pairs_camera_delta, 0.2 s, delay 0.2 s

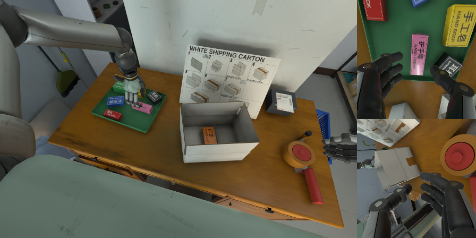R 513 89 527, -68 5 73, 57 66 49, 15, tips 0 -18 145, 23 15 146, 0 15 147, -23 15 146. L -198 -100 780, 0 55 84, 36 -78 51, 50, tips 0 35 145, 23 -33 147, 0 -33 146, -23 -33 146. Base. Head 15 57. Camera 696, 0 -54 -84

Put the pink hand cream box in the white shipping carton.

R: position x=+0 y=+0 z=+0 thumb thumb_x=+0 thumb_y=+0 thumb_z=+0 index index_x=+0 index_y=+0 index_z=+0 middle middle_x=+0 middle_y=+0 middle_z=+0 ring ring_x=+0 ring_y=+0 ring_z=+0 | L: position x=+1 y=+5 z=+8 grip=+1 thumb thumb_x=+0 thumb_y=+1 thumb_z=+0 index index_x=+0 index_y=+0 index_z=+0 middle middle_x=+0 middle_y=+1 middle_z=+0 ring ring_x=+0 ring_y=+0 ring_z=+0 | base forward=+0 left=+0 turn_left=+0.0 | head pan=-0.1 tilt=-0.1
